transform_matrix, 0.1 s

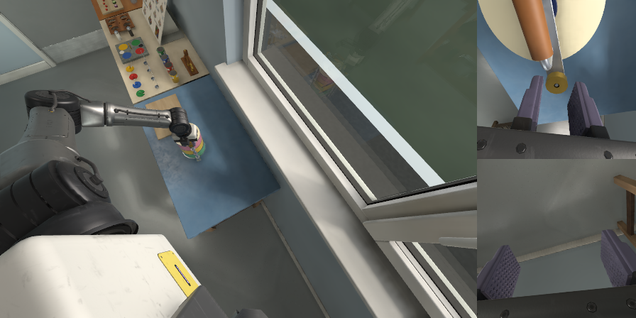R -287 -111 166, 0 0 -100, 42 91 0, 94. L 304 472 224, 0 0 -100, 77 -64 0, 31. Base. Head 46 69. Camera 199 40 1002, 25 26 -93, 72 -69 0
right matrix: -0.906 0.423 0.002 -0.287 0.423 0.906 -0.003 -0.111 -0.003 -0.002 -1.000 0.166; gripper: 0.094
left matrix: 0.638 0.770 -0.001 0.304 0.770 -0.638 0.004 0.472 0.002 -0.003 -1.000 0.224; gripper: 0.031
base: 0.000 0.000 0.000
head: 0.809 1.201

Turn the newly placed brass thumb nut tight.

right matrix: -0.906 0.423 0.002 -0.288 0.423 0.906 -0.003 -0.111 -0.003 -0.002 -1.000 0.166
left matrix: 0.193 0.981 -0.003 0.304 0.981 -0.193 0.002 0.472 0.001 -0.004 -1.000 0.223
